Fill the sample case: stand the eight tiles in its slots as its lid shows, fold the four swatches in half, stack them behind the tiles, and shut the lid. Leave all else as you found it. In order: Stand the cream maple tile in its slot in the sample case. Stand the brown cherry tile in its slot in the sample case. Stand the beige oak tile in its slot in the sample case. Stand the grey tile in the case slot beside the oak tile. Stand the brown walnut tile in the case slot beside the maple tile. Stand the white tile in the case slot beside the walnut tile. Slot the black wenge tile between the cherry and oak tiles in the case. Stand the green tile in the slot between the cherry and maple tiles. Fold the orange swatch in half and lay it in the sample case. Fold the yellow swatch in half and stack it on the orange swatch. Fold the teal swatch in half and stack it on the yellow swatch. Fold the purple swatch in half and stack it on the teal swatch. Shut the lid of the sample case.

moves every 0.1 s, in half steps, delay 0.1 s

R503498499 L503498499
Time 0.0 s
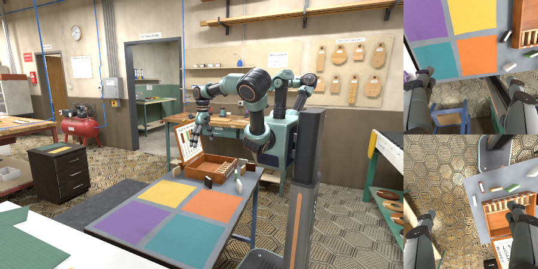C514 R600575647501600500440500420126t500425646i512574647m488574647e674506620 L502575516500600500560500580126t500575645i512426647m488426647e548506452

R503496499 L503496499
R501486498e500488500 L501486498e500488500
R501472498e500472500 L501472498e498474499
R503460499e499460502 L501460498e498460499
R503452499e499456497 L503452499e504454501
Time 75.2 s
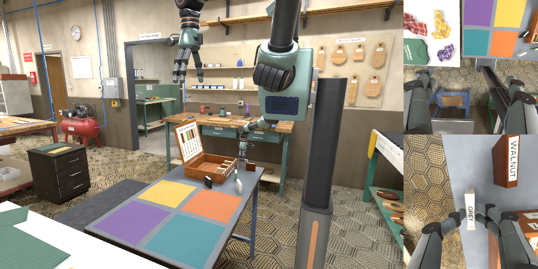C514 R580651656500600500454500411012t500485646i512515647m488514647e612554594 L492500437500600500543500590126t500575645i512426647m488426647e550431384

Ri500488495
Rm500486494
hold
hold
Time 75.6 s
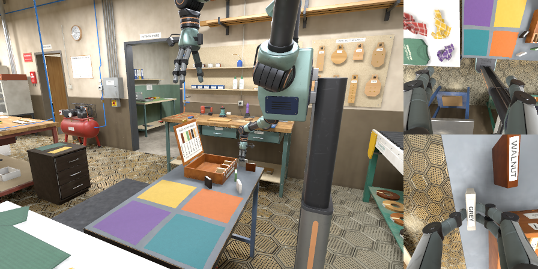C514 R580651656500600500454500411010t500487645i512515646m488514647e612554594 L492500438500600500543500590126t500575645i512426647m488426647e550431384

R500482500
R500466500
R503456499
R501452496
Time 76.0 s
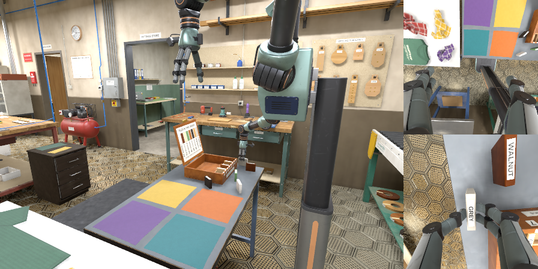C514 R580647656500600500454500411010t500487645i512515646m488514647e617553594 L492500438500600500543500590126t500575645i512426647m488426647e550431384

R501446498
R496440499
R489440496500498500500
R478444491
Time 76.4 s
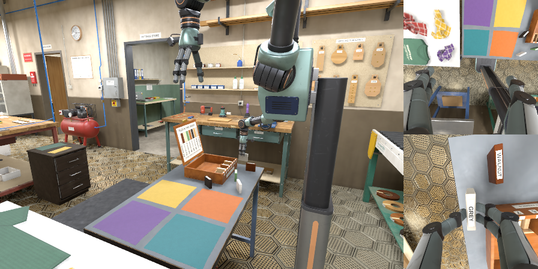C514 R579636656500600500454500411010t500487645i512514646m488514647e624549596 L493500438500600500543500590126t500575645i512426647m488426647e550431384

R463458484500498500500
R450470480498496499500
R436482476497496501500
R431490478497496501500
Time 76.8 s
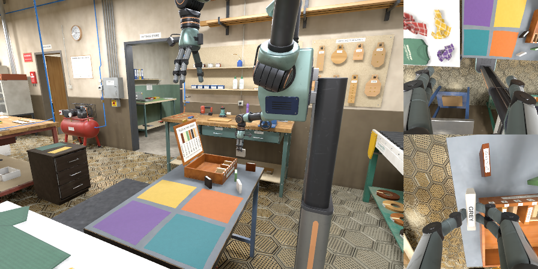C514 R571629653500600500456500410010t500487645i512514646m488514647e621550596 L493500438500600500543500590126t500575645i512426647m488426647e550431384

R429498478
R433502479500496500500
R443508480
R458514487499498502500
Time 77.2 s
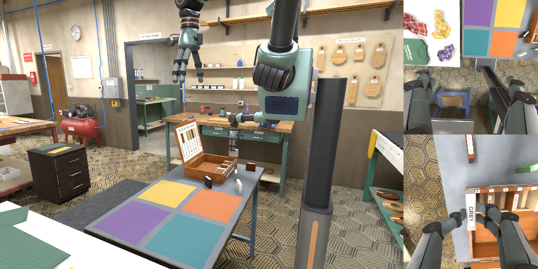C514 R556629649500600499458499409010t500487645i512515646m488514647e610555593 L492500438500600500543500590126t500575645i512426647m488426647e550431384

R478524491
R491530495
R501536498
R501534498
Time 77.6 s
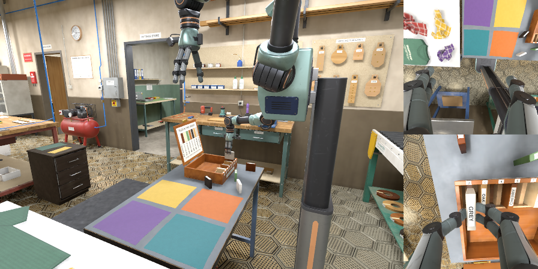C514 R552634647499600498459498409010t500487645i512514646m488514647e604556591 L492500437500600500543500590126t500575645i512426647m488426647e551431383

R503520499
hold
R501498498
hold
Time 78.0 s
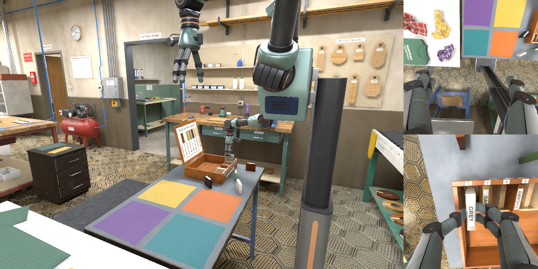C514 R552638647499600498459498409010t500487645i512514646m488514647e602556591 L492500437500600500543500590126t500575645i512426647m488426647e550431383

R503498499
R507500498501498498500
R511502497
R512504495
R509502497
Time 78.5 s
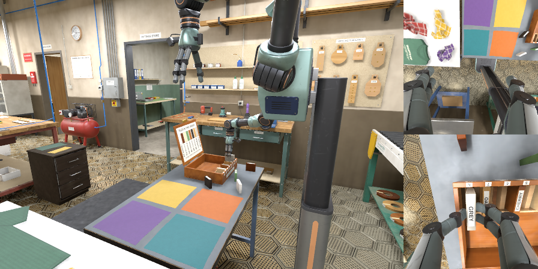C514 R553639647500600499459499409010t500487645i512514646m488514647e603557591 L492500438500600500543500590126t500575645i512426647m488426647e551431384

R505504497
R503508499
R501512498
R501514498
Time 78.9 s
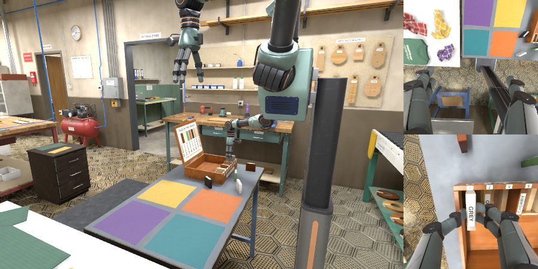C514 R554641647500600499459499409010t500487645i512514646m488514647e603557590 L492500437500600500543500590126t500575645i512426647m488426647e550431384

R501514498
R503514499
R503510499
R503508499
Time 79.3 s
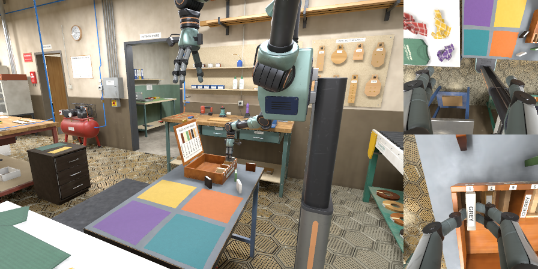C514 R554644647500600498459499409010t500487645i512514646m488514647e600557590 L492500437500600500543500590126t500575645i512426647m488426647e551431384

R503504499
R503502499
hold
hold
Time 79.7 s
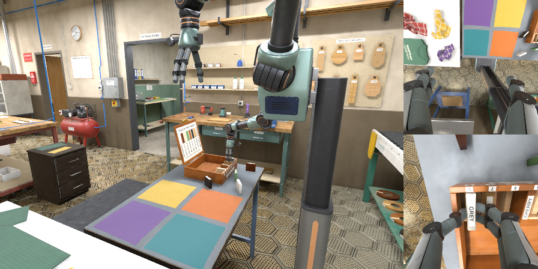C514 R553645647500600499459499409010t500487645i512515646m488514647e600557590 L492500437500600500543500590126t500575645i512426647m488426647e550431384

R503500499t500511495i500490496m500489496
R501500498t500504499i500497499m500496499
Rt500499500i500501500m500501500
Rt500498500i500502500m500502500
Rt500497500i500502500m500502500
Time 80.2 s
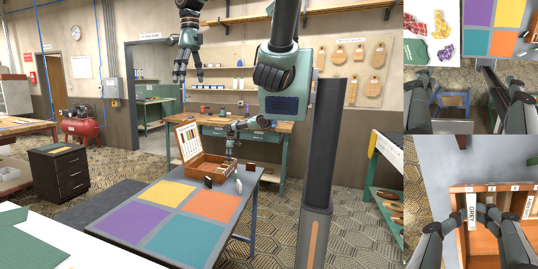C514 R553645647500600499459499409013t500486645i512517647m488516647e600557590 L492500437500600500543500590126t500575645i512426647m488426647e550431384

hold
Rt500497500
Rt500496500m500500499
Rt500496501
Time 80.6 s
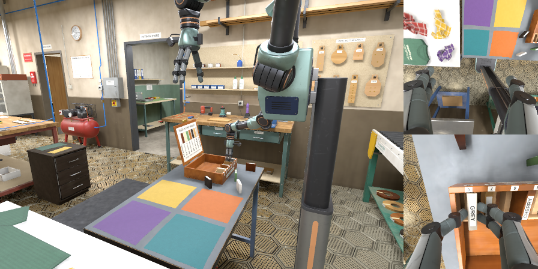C514 R553645646500600499459499409015t500486644i512518647m488518648e600557590 L492500437500600500543500590126t500575645i512426647m488426647e550431384

Rt500495502
R502496501t500491502i500501500m500503500
R504488501t500490502
R504478501t500488502i500503500m500504500
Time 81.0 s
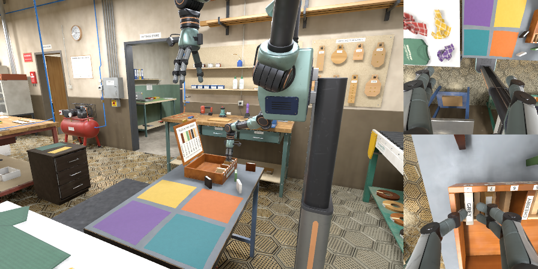C514 R553645646500600499459499409017t500484644i512519647m488519647e600557590 L492500437500600500543500590126t500575645i512426647m488426647e550431384

R511472499t500483501i500508500m500507500
R518470497500498500500t500483501i500507500
R532476491t500491500
R543480484t500502500
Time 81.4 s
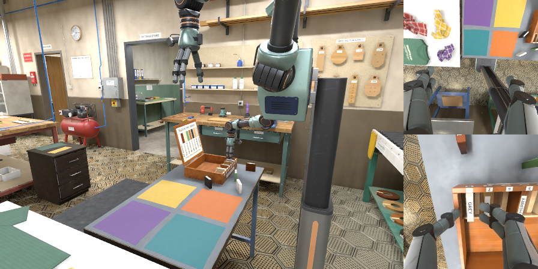C514 R555640646500600499460499408041t500467646i512525647m488525647e608557590 L492500438500600500543500590126t500575645i512426647m488426647e550431384

R557490478500498500500t500506500
R569498476t500506500
R574504473500496500500
R576504474
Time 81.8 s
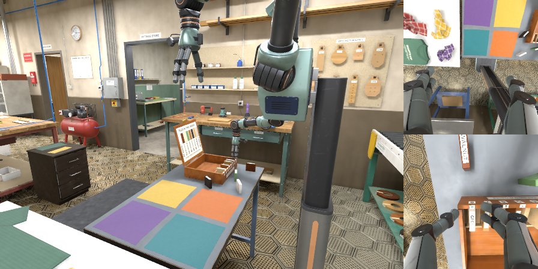C514 R567638642500600499461499408037t500471646i512526647m488526647e624555590 L492500437500600500543500590126t500575645i512426647m488426647e550431384

R576504474500496500500
R577504474
R576504474502498501500
R571504474499498502500
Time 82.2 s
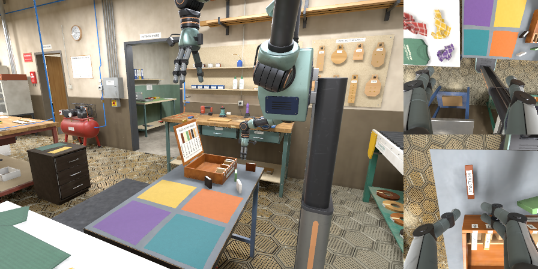C514 R583640637501600500463500407037t500472646i512526647m488526647e640548591 L492500438500600500543500590126t500575645i512426647m488426647e550431384

R546502481499498502500
hold
hold
R500498500
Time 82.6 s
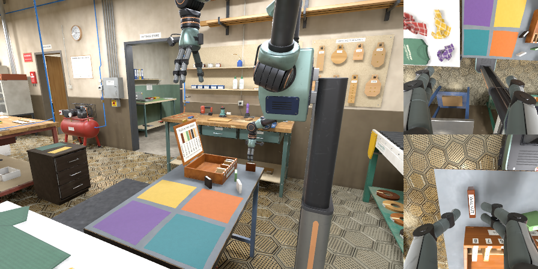C514 R590640634499600500464500407037t500472646i512526647m488526647e645543592 L493500437500600500543500590126t500575645i512426647m488426647e550431384

R501500498
R501510498
R501522498
R499526497500498500500
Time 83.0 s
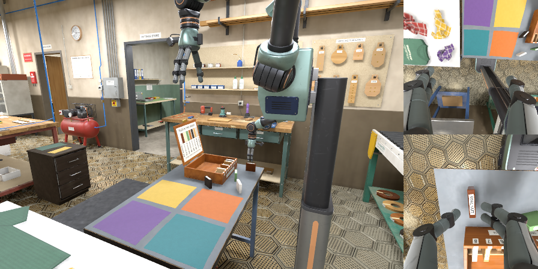C514 R590642634500600500464500407037t500472646i512526647m488526647e644546590 L492500438500600500543500590126t500575645i512426647m488426647e550431384

R498526499
R498524499
R501524498
R501522498
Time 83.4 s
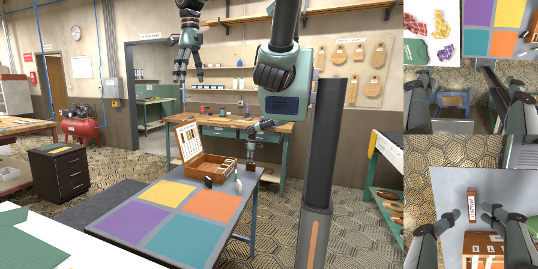C514 R590648634500600500465500406037t500472646i512526647m488526647e641551588 L492500437500600500543500590126t500575645i512426647m488426647e550431384

R501520498
R501512498
hold
hold
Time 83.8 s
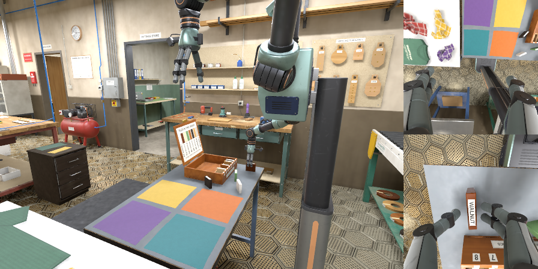C514 R590651634500600500465500406037t500472646i512526647m488526647e639553586 L492500437500600500543500590126t500575645i512426647m488426647e550431384

Rt500505500i500495500m500495500
Rt500506500
Rt500506500i500495500m500495500
Rt500506500i500494500m500494500
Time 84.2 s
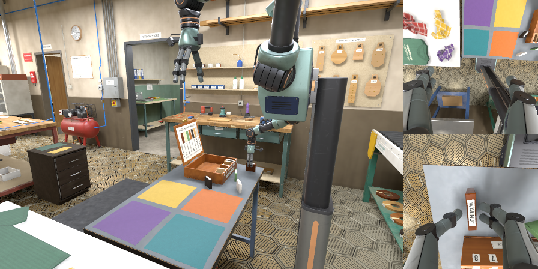C514 R590651634500600500465500406027t500478646i512522647m488522647e639553586 L492500437500600500543500590126t500575645i512426647m488426647e550431384

Rt500506500i500495500m500495500
Rt500506500i500494500m500495500
Rt500506500i500494500m500494500
Rt500506500i500494500m500494500
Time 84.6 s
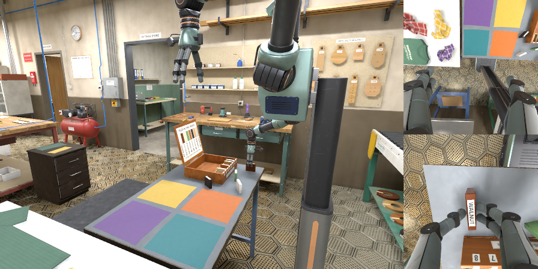C514 R590651634500600500465500406014t500484646i512516647m488516647e639553586 L492500437500600500543500590126t500575645i512426647m488426647e550431384

Rt500501500i500499500m500494500
Rt500506497i500495498m500496498
Rt500512494i500491496m500492496
Rt500518491i500487494m500488494
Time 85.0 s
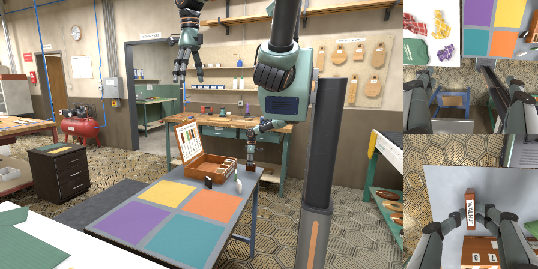C514 R590651634500600500465500406012t500486646i512514647m488514647e639553586 L492500437500600500543500590126t500575645i512426647m488426647e550431384

hold
Rt500516493
hold
hold
R501482498
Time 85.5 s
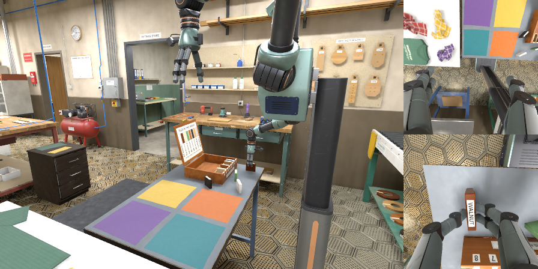C514 R590651634500600500465500406010t500486645i512514646m488514647e639553586 L492500437500600500543500590126t500575645i512426647m488426647e550431384

R501468498
R503458499
R501454496
R496448492500502500500
